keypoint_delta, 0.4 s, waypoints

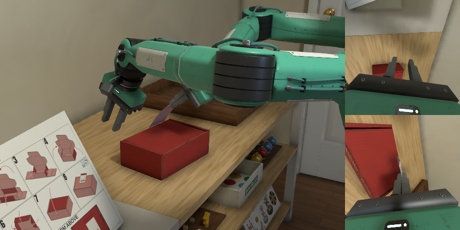R 17 482 1401, -59 68 44, -54 -73 41, 0. L -147 463 1189, -33 91 25, -72 -42 55, 30. Base. Camera 664, 1 35 94, 100 -2 0

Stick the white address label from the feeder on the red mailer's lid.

R504520494 L500500500 B500500500
